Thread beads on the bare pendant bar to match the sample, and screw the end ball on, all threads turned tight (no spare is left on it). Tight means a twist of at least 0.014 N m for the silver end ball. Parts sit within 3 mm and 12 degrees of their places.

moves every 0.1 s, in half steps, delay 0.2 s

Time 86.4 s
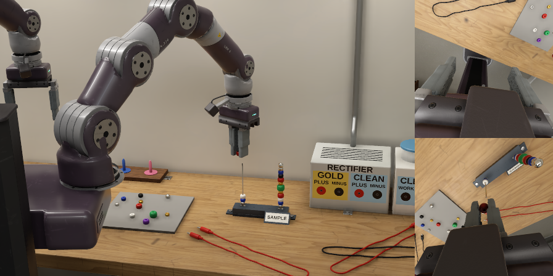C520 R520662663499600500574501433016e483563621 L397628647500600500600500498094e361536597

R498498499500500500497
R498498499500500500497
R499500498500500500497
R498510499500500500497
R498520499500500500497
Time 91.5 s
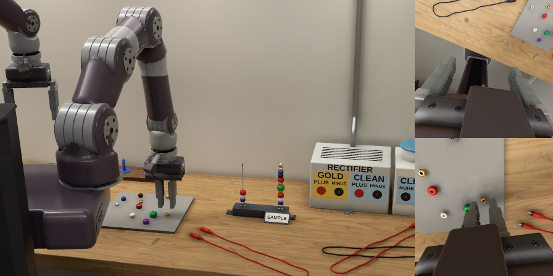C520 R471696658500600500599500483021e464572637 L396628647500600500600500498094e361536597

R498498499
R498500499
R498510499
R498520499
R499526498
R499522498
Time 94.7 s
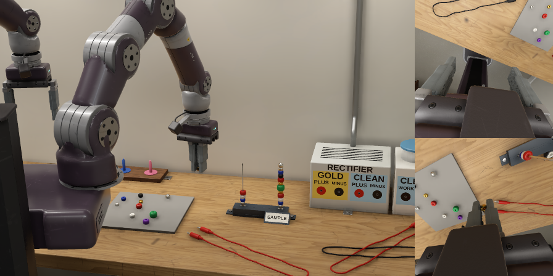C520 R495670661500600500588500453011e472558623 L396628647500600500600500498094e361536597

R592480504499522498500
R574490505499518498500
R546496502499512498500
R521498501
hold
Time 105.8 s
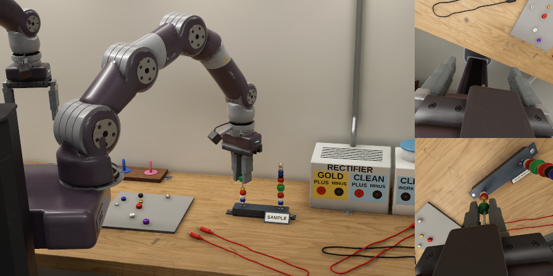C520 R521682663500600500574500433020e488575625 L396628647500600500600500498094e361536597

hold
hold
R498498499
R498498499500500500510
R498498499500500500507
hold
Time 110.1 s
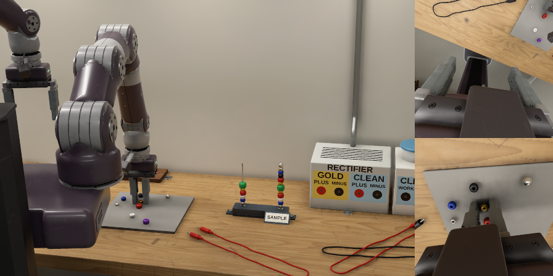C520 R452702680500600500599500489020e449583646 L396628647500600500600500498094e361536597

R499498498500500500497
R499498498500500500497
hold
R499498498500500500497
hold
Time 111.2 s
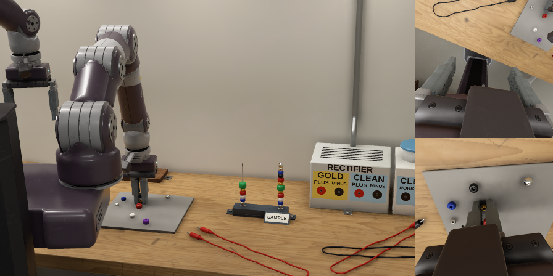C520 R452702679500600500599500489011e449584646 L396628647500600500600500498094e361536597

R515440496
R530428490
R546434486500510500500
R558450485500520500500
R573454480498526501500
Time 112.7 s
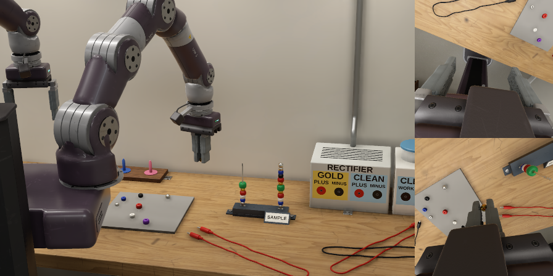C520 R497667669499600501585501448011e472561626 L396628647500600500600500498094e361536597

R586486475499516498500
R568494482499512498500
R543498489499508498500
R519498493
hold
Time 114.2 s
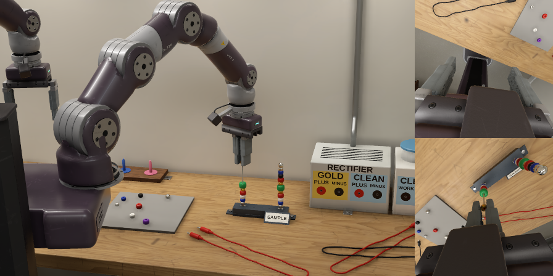C520 R521669663500600500574500433011e485567623 L396628647500600500600500498094e361536597

R498546499
R498534499
R497516497
hold
hold
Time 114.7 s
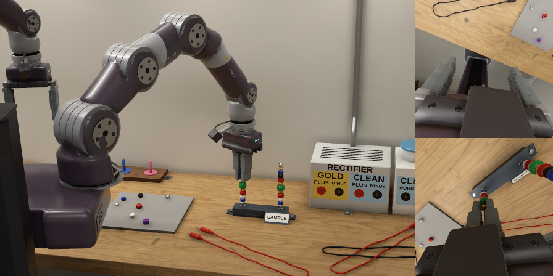C520 R521680663500600500574500432011e488575626 L396628647500600500600500498094e361536597

hold
R498498499500500500514
hold
hold
hold
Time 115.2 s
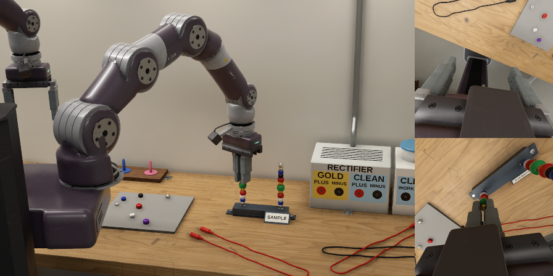C520 R521681663500600500574500433018e488575626 L396628647500600500600500498094e361536597

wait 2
R499480498
R499458498
R498426499
R489408499500498500500
R457422503500490500500
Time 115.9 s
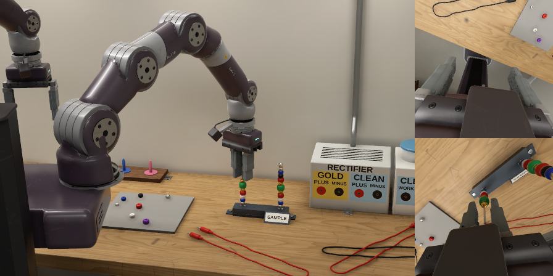C520 R521677663500600500574500433025e487572625 L396628647500600500600500498094e361536597

R423452508500482500500
R404488511500478500500
R400514512501476502500
R402532512499474502500
R403544509498474501500
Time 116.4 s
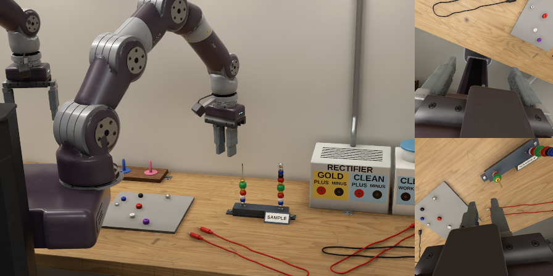C520 R508662665501600500581500441025e477560622 L396628646500600500600500498094e361536597

R401550510500474500500
R399550510502474501500
R399550510501474502500
R397552511501474502500
R397552511501474502500
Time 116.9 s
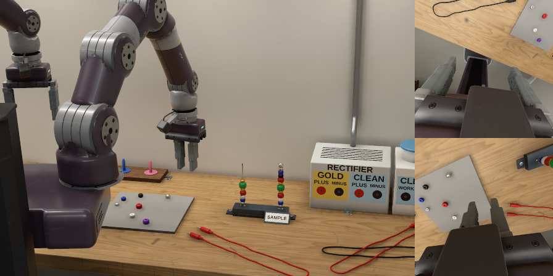C520 R483674668500600500592500461025e465561629 L396628647500600500600500498094e361536597

R399552510500474500500
R413550509502476499500
R429550506502480501500
R455546504
R478540502501496502500e490530525 Le501502502
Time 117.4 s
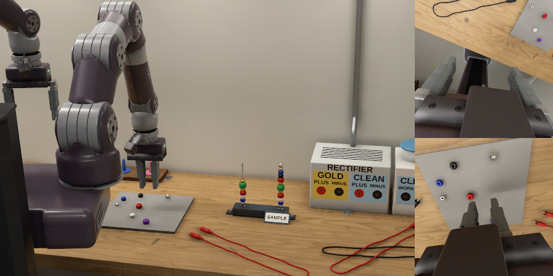C520 R458688671501600499599499484025e452570638 L396628647500600500600500498094e361536597

R492524500
hold
hold
hold
R499508498
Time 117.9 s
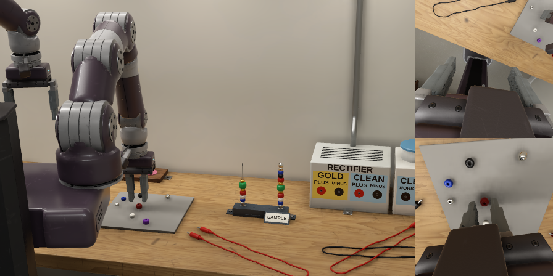C520 R452696672500600500599500489025e448576643 L396628647500600500600500498094e361536597

R499520498
R499526498
R499524498
R499514498
hold
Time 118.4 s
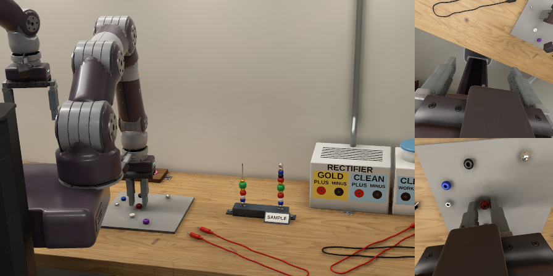C520 R452700672500600500599500489025e449579644 L396628647500600500600500498094e361536597

hold
R499498496500500500497
R499498498500500500497
R499498498500500500497
hold
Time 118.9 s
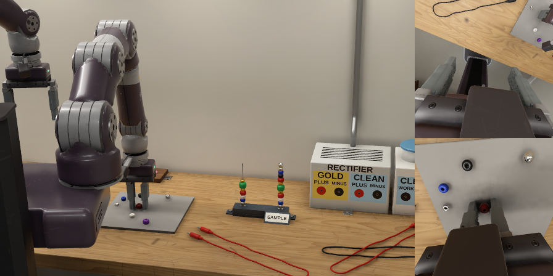C520 R452702672500600500599500489022e449580645 L396628647500600500600500498094e361536597

R499498498502500499497
hold
R498498499500500500497
hold
R499498498500500500497
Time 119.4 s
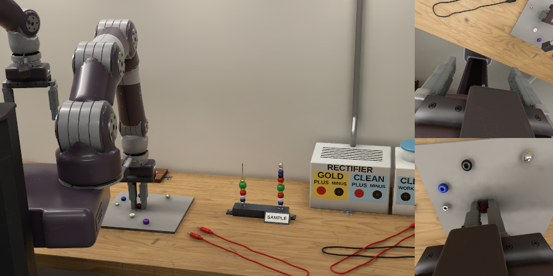C520 R452702672500600501599500489017e449580644 L396628647500600500600500498094e361536597

R499498498500500500497
R499498498500500500497
R499498498500500500497
R499498498500500500497
R498496499500500500497
R498484499500500500497
R501466498500500500497
R515442496499500498497
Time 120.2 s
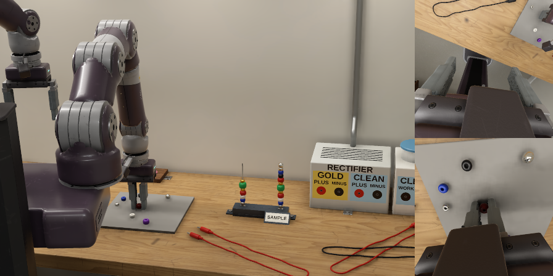C520 R452702672499600500599501489017e449580644 L396628647500600500600500498094e361536597

R531428494499502498497
R547434491500510500497
R558448491500520500497
R574454491500524500497
R584452488500524500500
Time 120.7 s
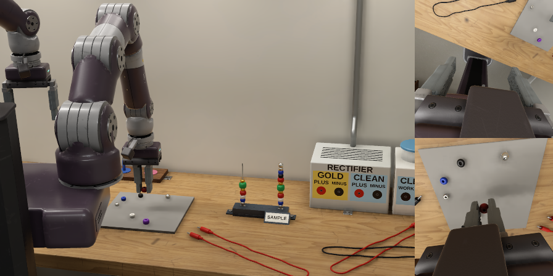C520 R458688671500600500599500486017e452569639 L396628646500600500600500498094e361536597

R590452486500524500500
R591450486499524498500
R590450486499524498497
R588452487499524498497
R578458490499526498497
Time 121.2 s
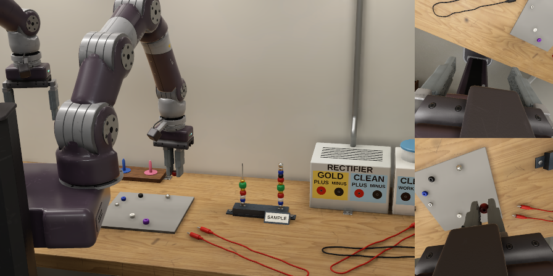C520 R480676668499600501594501465017e465562630 L396628647500600500600500498094e361536597

R570464490498530499497
R575466488498528499500
R585470486499522498500
R591476486502518499500
R588484487500516500497
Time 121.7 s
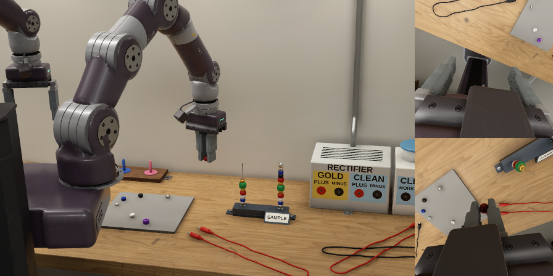C520 R501665665500600500582500443017e474559624 L396628647500600500600500498094e361536597

R568492490499512498497
R541498491499506498497
R517498495499502498497
R503496497499502498497
R498496499501500498497
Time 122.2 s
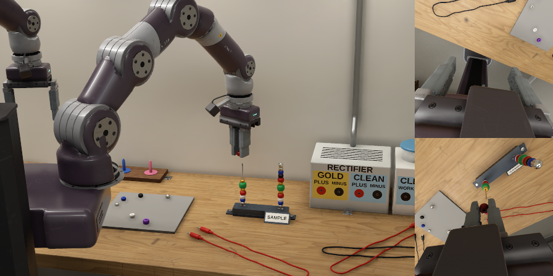C520 R521662663499600500574501433017e484563621 L396628647500600500600500498094e361536597

R498498499502500499497
R499498498500500500497
R499498498500500500497
R498500499500500500497
R496508499500500500497
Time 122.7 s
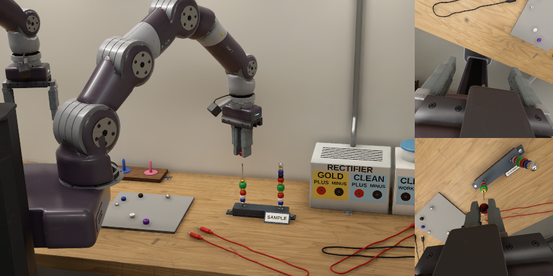C520 R521662663500600500574500433017e484564621 L396628647500600500600500498094e361536597

R498518499500500500497
R498522499500500500497
R499522496500500500497
R498520499501500498497
R498520499501500498497
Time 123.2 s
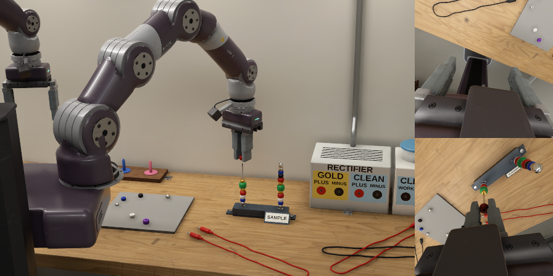C520 R521666663500600500574500433017e485566622 L396628647500600500600500498094e361536597

R497532497500500500497
R497542497500500500497
R498540499500500500497
R498530499500500500497
R498516499500500500497
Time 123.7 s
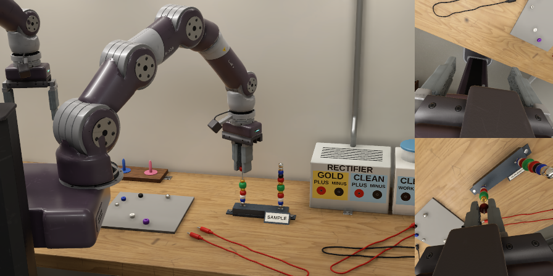C520 R521674663500600500574500433017e487571624 L396628647500600500600500498094e361536597

R498504499502500499497
R498496499502500499497
R499496496500500500497
R499496496500500500497
R499498498500500500497
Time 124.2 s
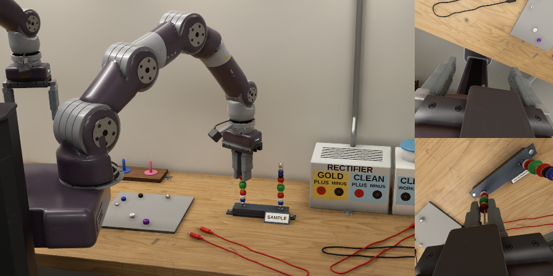C520 R521679663500600500574500433017e488573625 L396628647500600500600500498094e361536597

R498498499500500500497
R498498499500500500509
hold
hold
hold
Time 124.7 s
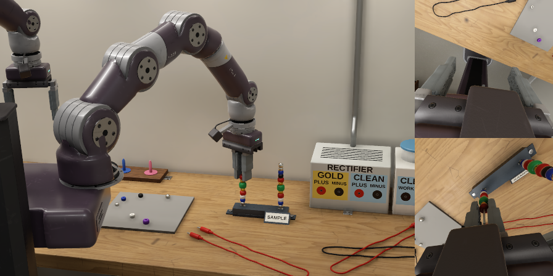C520 R521679663500600500574500433025e488574625 L396628647500600500600500498094e361536597

R498482499
R498462499
R498434499
R492418500500498500500
R463430510500492500500
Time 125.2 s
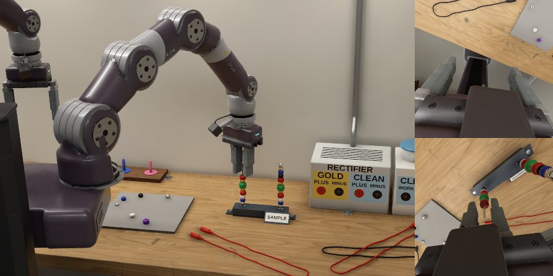C520 R521674663500600500574500433026e487571625 L396628647500600500600500498094e361536597

R430456523500484500497
R411488532500480500500
R407510533500480500500
R413526531500478500500
R418534528501474502500
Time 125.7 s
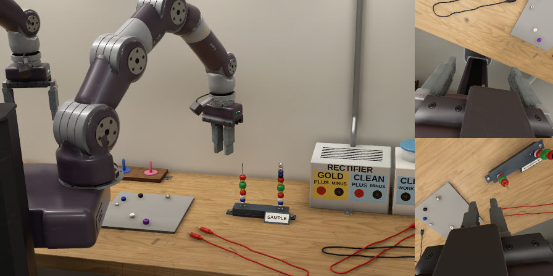C520 R507663668500600500581500442023e477561624 L396628647500600500600500498094e361536597

R417540528501474502500
R413544530500476500500
R409544531500478500500
R409544532501476502500
R409544532502476501500
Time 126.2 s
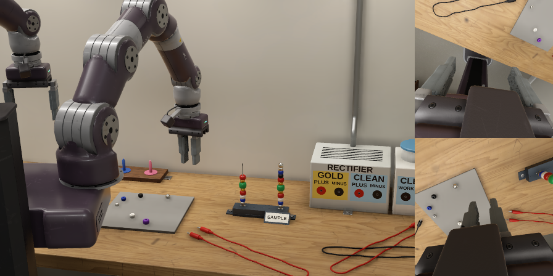C520 R485673677501600499592499461023e467564632 L396628647500600500600500498094e361536597

R411544530502476501500
R409544531500476500500
R413544531500478500500
R424544526502480501500
R441544520502484501500
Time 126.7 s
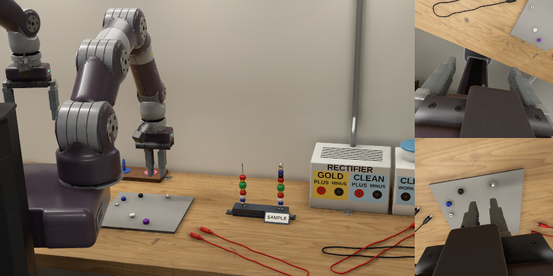C520 R462685685501600499598499482023e455573641 L396628647500600500600500498094e361536597

R466540511
R486532504
R496518501
hold
hold
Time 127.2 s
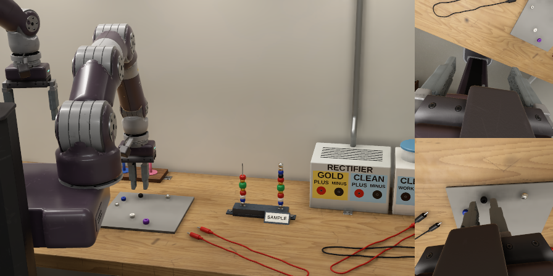C520 R451696689500600500600500490023e447583646 L396628647500600500600500498094e361536597

hold
R499510498500498500500
R499522498
R499526498
R499522498
R499512498
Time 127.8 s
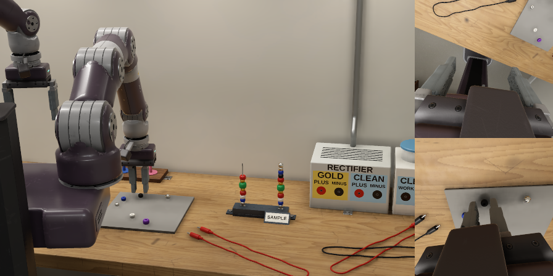C520 R451698689500600500600500491023e447586647 L396628647500600500600500498094e361536597

R499504496
hold
R499498498500500500497
R499498498
R499498498500500500497
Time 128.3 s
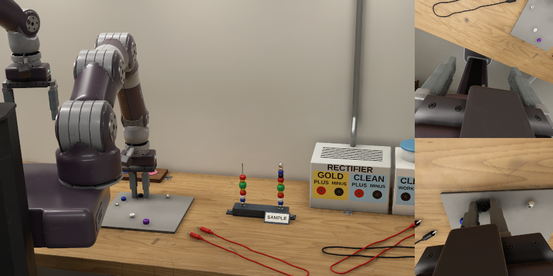C520 R451702689500600500600500491023e448589648 L396628647500600500600500498094e361536597

R499498498500500500497
R499498498502500499497
R499498498502500499497
R498498499500500500497
R498498499500500500497
